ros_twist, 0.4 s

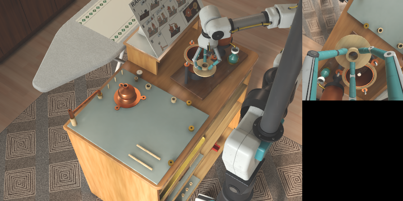R 397 -396 207, 0 0 -100, 100 7 0, 30, tips 0 -21 198, 19 11 199, -19 10 199. Base. Camera -146 678 1615, 37 -45 -81, -81 -58 -4

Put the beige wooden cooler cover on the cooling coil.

twist: {linear: {x: 0.030, y: -0.210, z: 0.088}, angular: {x: 0.00, y: 0.00, z: 0.00}}
gripper: {position: 0.016}
thumb: {thumb_x: 0.000, thumb_y: 0.000, thumb_z: 0.000}
index: {index_x: 0.000, index_y: 0.000, index_z: 0.000}
middle: {middle_x: 0.003, middle_y: 0.002, middle_z: 0.000}
cmd_vel: {linear: {x: 0.000, y: 0.000}, angular: {z: 0.000}}
